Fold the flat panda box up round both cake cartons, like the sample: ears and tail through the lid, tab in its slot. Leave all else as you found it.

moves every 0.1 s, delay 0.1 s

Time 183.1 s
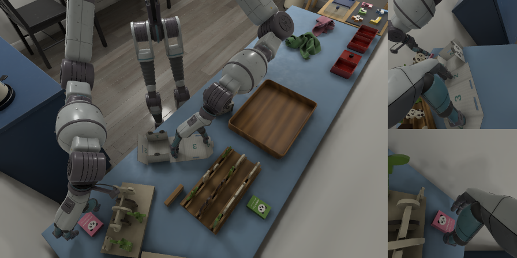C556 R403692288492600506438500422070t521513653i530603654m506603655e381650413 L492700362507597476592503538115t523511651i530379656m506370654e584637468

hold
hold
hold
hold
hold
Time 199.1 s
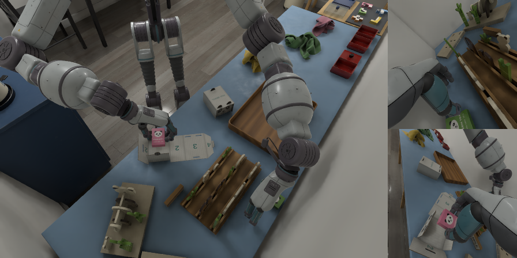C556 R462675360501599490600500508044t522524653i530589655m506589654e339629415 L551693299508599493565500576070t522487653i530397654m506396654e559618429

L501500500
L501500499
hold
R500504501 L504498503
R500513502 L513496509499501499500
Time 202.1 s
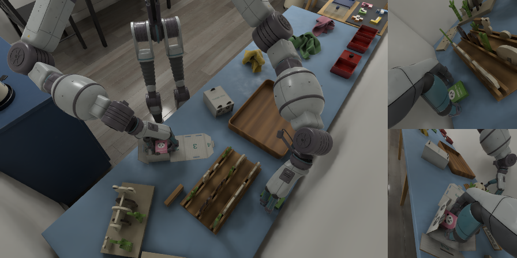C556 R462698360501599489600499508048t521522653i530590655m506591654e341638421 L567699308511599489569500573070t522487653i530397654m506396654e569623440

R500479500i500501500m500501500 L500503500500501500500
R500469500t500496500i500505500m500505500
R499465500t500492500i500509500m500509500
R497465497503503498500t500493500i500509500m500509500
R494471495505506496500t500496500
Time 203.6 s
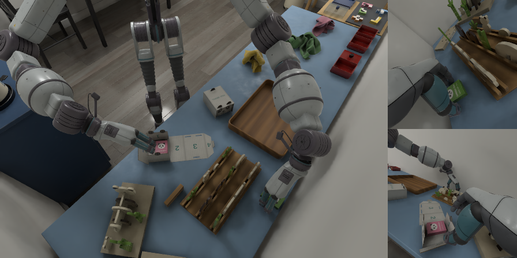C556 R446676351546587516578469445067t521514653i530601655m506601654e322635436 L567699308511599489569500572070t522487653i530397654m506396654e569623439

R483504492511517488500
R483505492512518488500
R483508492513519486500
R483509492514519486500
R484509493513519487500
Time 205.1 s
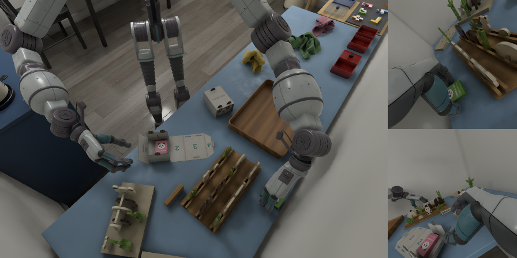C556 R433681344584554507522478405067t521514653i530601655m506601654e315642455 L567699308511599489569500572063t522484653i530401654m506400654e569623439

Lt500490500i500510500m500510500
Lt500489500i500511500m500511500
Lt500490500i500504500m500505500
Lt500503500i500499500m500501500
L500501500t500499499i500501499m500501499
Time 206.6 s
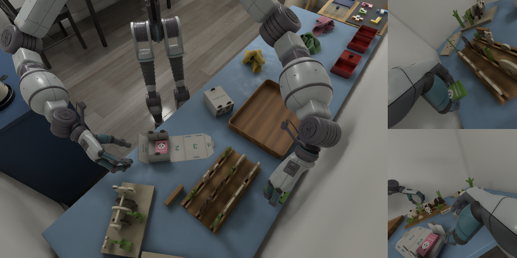C556 R433681344584554507522478405067t521514653i530601655m506601654e314641455 L565681309511599487570502571045t522476653i530410655m506410654e578617444

L474459514492507501500
L465460519490509501500
L458467523490510501500e521502527
L455478524492510501500e515503522
L454487523494510500500e509505517
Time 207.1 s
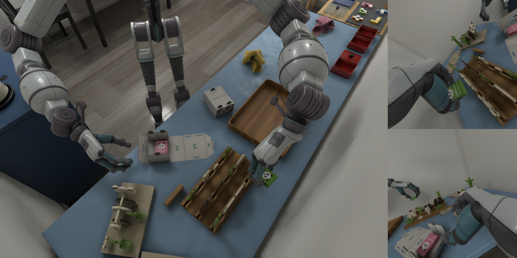C556 R433681344584554506522478405067t521514653i530601655m506601654e314641455 L546662320507595469580513558045t522476653i530410655m506410654e590618458

L450494524495511500500e505507513
L447498526496512499500
L446499527497512499500
L445500527498511499500
L444501527500511500500
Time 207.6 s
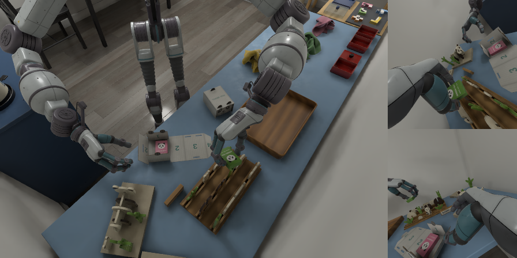C556 R433681344584554507522478405067t521514653i530601655m506601654e314641455 L514660335502592461592514538045t522476653i530410655m506410654e591622462

L444500526501511500500
L445500525503511500500
L446501525505510499500e488502485
L449503523506509499500e486501483
L453506522506509499500e484503482
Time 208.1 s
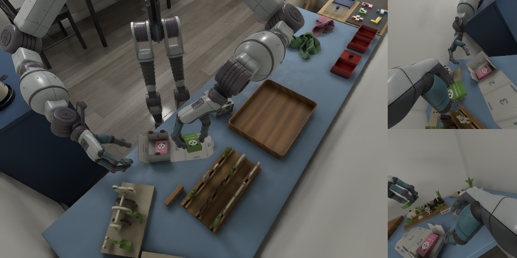C556 R433681344584554506522478405067t521514653i530601655m506601654e314641455 L485661350497594467597511521045t522476653i530410655m506410654e585624456

L456512520507508499500
L458517519508507498500
L463521516508506497500
L468525514508505496500
L474524511507504496500
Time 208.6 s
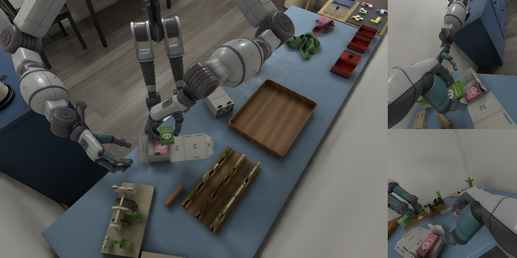C556 R433681344584554506522478405067t521514653i530601655m506601654e314641455 L465672360500598481599502510045t522476653i530410655m506410654e573628447

L481517508505503497500
L490509504
L498503502501500500500
L500500501
hold
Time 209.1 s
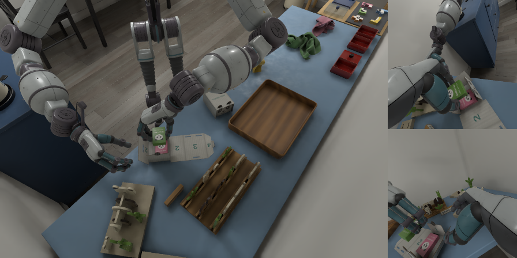C556 R433681344584554506522478405067t521514653i530601655m506601654e314641455 L461676362501599485600500508045t522476653i530410655m506410654e569630444

Rt500499500i500502500m500502500 L500501499
Rt500495500i500505500m500505500 L500510498
Rt500492500i500508500m500508500 L500520498
Rt500490500i500510500m500510500 L500526499
L501526499
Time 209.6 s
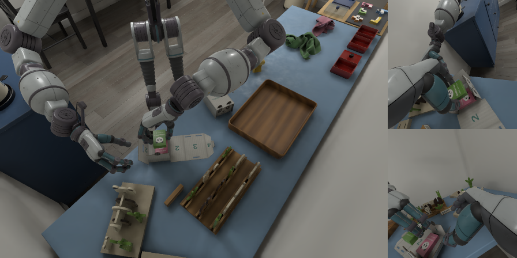C556 R433681344584554506522478405083t521507653i530610655m506610654e314641455 L461683361501599485600500508045t522476653i530410655m506410654e567633445

L500525500t499491499i500506499m500502500
L500524500e497506503
L500518500
L500512500
L500508501500501500500
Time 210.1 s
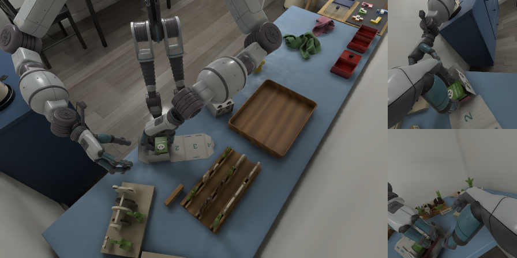C556 R433681344584554506522478405090t521503653i530613655m506613654e314641455 L461695361501599485600500508045t521475653i530410655m506410655e566637447

hold
hold
hold
Lt501494499i500504499
Lt500498500i500501500m500501500
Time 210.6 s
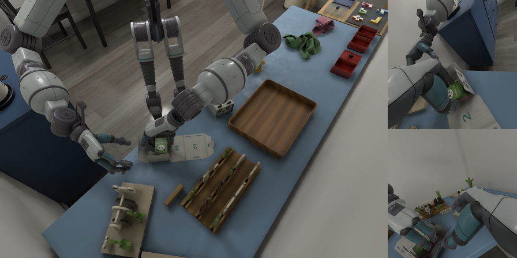C556 R433681344584554506522478405090t521503653i530613655m506613654e314641455 L461695361501599485600500508045t521475653i530410655m506410655e566637447

Lt500501500i500499500m500499500
hold
Li500499500m500499500
Lt500501500i500499500m500499500
Lt500503500i500497500m500497500
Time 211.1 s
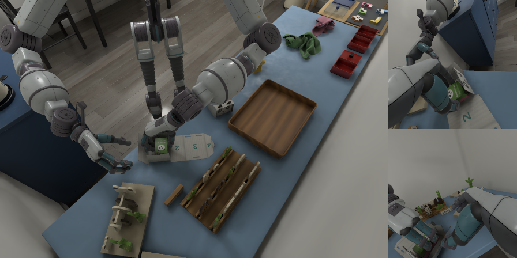C556 R433681344584554506522478405090t521503653i530613655m506613654e314641455 L461695361501599485600500508049t521477653i530408655m506408655e566637447

Lt500507500i500493500m500493500
Li500493500
Lt501503500
hold
hold
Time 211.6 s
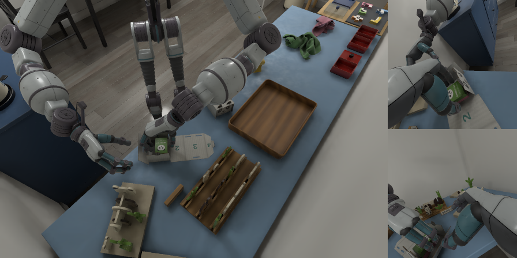C556 R433681344584554506522478405090t521503653i530613655m506613654e314641455 L461695361501599485600500508062t521483653i530401655m506401655e566637447

hold
Lm500500499
hold
hold
L500498500
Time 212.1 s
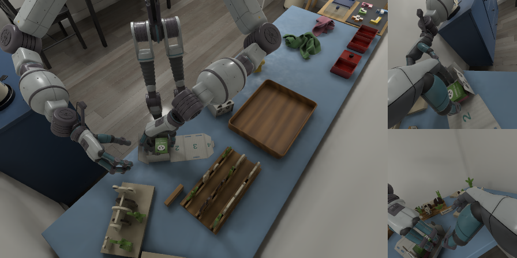C556 R433681344584554506522478405090t521503653i530613655m506613654e314641455 L461695361501599485600500508062t521483653i530401655m506401654e566637447

L500489500
L501478500
L502469499
L504466500500500501500
L513470501501500504500
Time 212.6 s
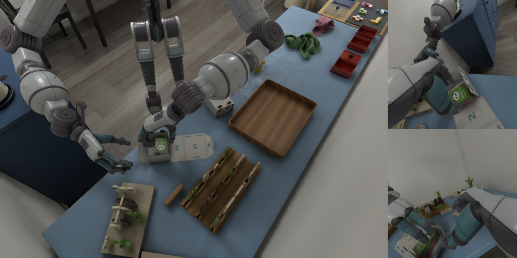C556 R433681344584554506522478405090t521503653i530613655m506613654e314641455 L463681361500599484600502508062t521483653i530401655m506401654e568632446

R502500500 L525479502501500507500
R513500501 L543489502502500512500
R525500501e505496485 L557498504503500517500
R533502501 L565503505503500519500
R536504501 L565505505503500518500
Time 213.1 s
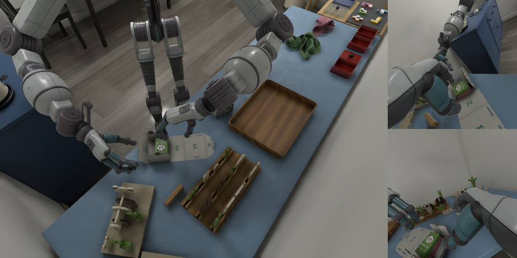C556 R444681344584554507522478405090t521503653i530613655m506613654e317641450 L489676363473596489596527508062t521483653i530401655m506401654e582634462

R535507502 L557509504503500516500e513509530
R531510503 L547513503502500515500e506509522
R527511503 L540518502502501514500e500512516
R524511502 L536521503502501512500e496513511
R517511502 L530521503502500510500e494511507
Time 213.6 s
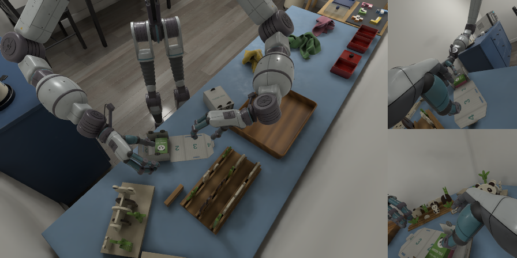C556 R458687345584554507522478405090t521503653i530613655m506613654e324642441 L510683364451587492586550508062t521483653i530401655m506401654e585640474

R509508501 L524516501502500508500e495508503
R503506501 L513509501501500504500e497504501
hold
R499501500500500501500 L499499499500500500500
Rt497499500
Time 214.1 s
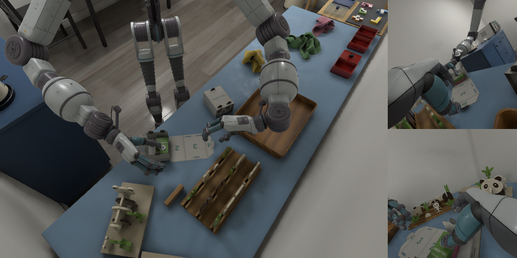C556 R461689345583555507522479405089t524504654i530613655m506613654e326643440 L516687365444583494582556509062t521483653i530401655m506401654e583642475

Rt496499499
Rt495498499 L500500500t500498500i500502500m500501500
Rt494498499 L499504501500499499500t500495500i500505500m500505500
R500502500 L497509502500498499500t500495500i500505500
Rt493498500 L496512502500498500500t500495500i500505500m500504500
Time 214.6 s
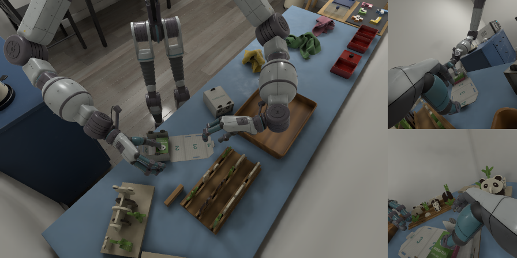C556 R461689345583555507522479405089t524503653i530613655m506613654e326643440 L515689365445583493582556511054t521480653i530405655m506405654e583643476

L495512502500498500500t500496500i500505500m500504500
Rt492497500 L495509501t500501500i500501500m500499500
L494506500500499500500t500497500i500503500m500501500
Rt491497499 L495502499t500499500i500501500
L495500499m500500501
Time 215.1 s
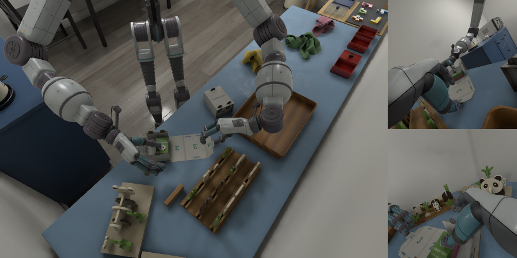C556 R461689345584555507522480405089t524503654i530613655m506613654e326643440 L512693366445583492582556513047t522476653i530410655m506408654e582646477

Rt490497498 L495499499t500496499i500503499m500502500
L495499499t499500500i501500500m500499500
L495500499t500499500i500499500m500502500
Rt490497499 L496500499
L497501499
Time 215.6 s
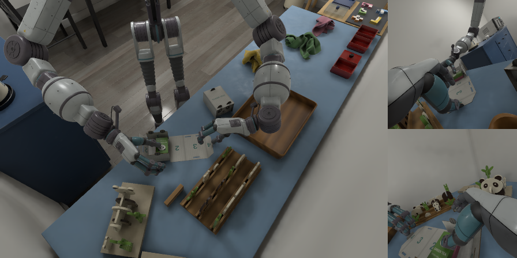C556 R461689345584554507522480404090t523503653i530613655m506613654e326643440 L510693366445583492582556513045t521475653i530410654m506409655e581646477

Rt489497499 L497501499
L497502499
L497503499
Rt489497498 L498505500
L499506500t500501500
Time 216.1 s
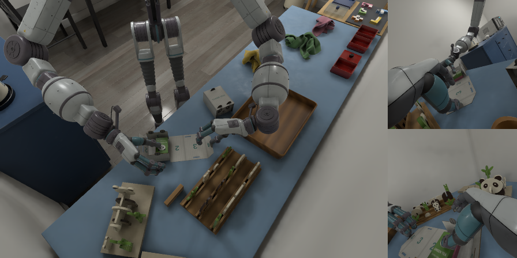C556 R461688345584554507521480404090t523503653i530613655m506613654e326643440 L509695366445583492582556513044t521474653i530409654m506409655e580647476

Rt488497498
L500502499
Lt500502501
hold
Lt500503501
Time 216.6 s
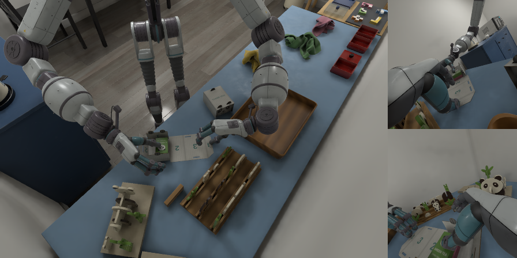C556 R461688345584554507521480404090t522503653i530613655m506613654e326643440 L509695366445583492582556513043t522473653i530409654m506409655e580647476

Rt488497499
Lt500504500
hold
Lt499505500
Rt488497499 Lt499505501
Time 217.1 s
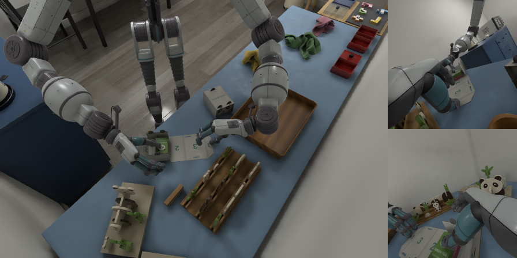C556 R461688345584554507521480404090t522503653i530613655m506613654e326643440 L509695366445583492582556513043t522473653i530409654m506409655e580647476

hold
Rt487497498 Lt499505501
hold
Lt499506500
hold
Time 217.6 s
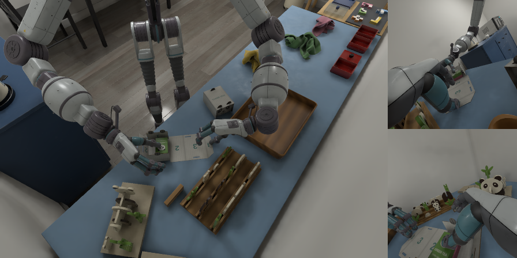C556 R461688345584554507521480404090t522503653i530613655m506613654e326643440 L509695366445583492582556513044t522474653i530409654m506409655e580647476

hold
Lt499506501
hold
Lt499506501
Lt499507501
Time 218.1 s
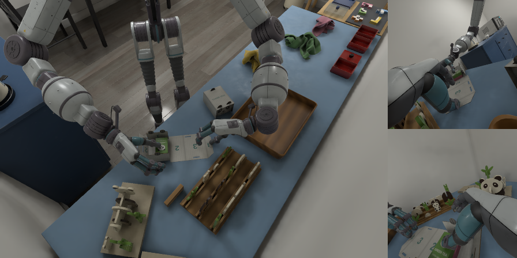C556 R461688345584554507521480404090t521503653i530613655m506613654e326643440 L509695366445583492582556513044t521474653i530409654m506409655e580647476

hold
hold
L500502499t499507500
L500497499e504496501
L501491499
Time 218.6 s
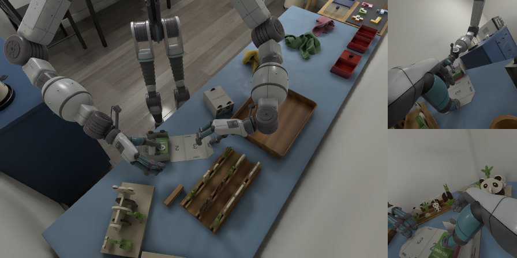C556 R461688345584554507521480404090t521503653i530613655m506613654e326643440 L508694366445583492582556513049t521479653i530409654m506409655e581646476

L502485499t500503500
L502483501t501496500
Rt488498498 L504486507t501495500
L507491514500501501500
L510497518500502501500
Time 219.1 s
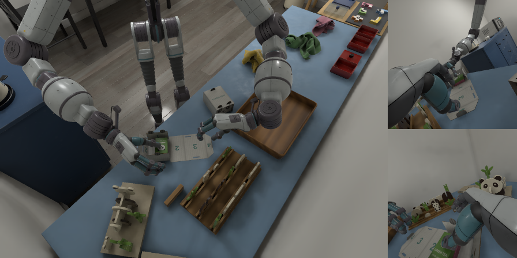C556 R461688345584554507521480404090t521502653i530613655m506613654e326643440 L511687370445583492582556512046t521476653i530409654m506409655e585644480

L510500517500503501500t500499500
L506501510500502501500
hold
hold
hold
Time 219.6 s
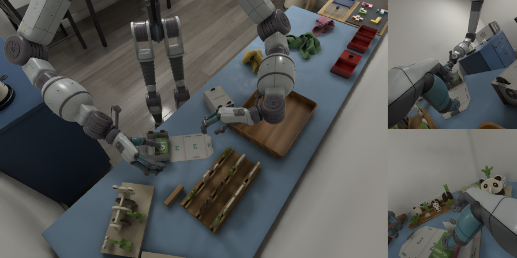C556 R461688345584554507521480404090t521502653i530613655m506613654e326643440 L513687374444582493582557510045t521475653i530409654m506409655e587644483

hold
L500501500
hold
L500502500
Rt489499499
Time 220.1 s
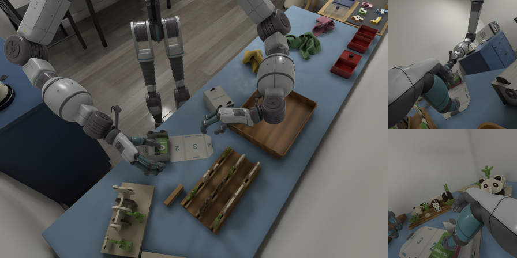C556 R461688345584554507521480404090t521502653i530613655m506613654e326643440 L513687374444582493582557510045t521475653i530409654m506409655e587644483

hold
hold
L499508499
L497515498500500501500e495504497
L497518499
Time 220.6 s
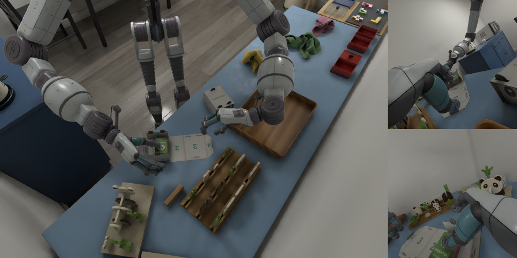C556 R461688345584554507522480404090t521503653i530613655m506613654e326643440 L512691374443582493581557510045t521475653i530409654m506409655e586645483

L498516499
L499513499
L499510499
L497506499
L494504500
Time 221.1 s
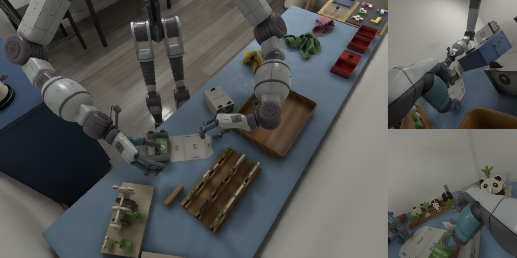C556 R461688345584554507522480404090t521503653i530613655m506613654e326642440 L512695373443582493581557510043t521473653i530409654m506409655e584647482

R500504500 L492503499
Rt490498498 L492502499
L494501499
L497500499t500503500
R500504500498500500500 L498498499
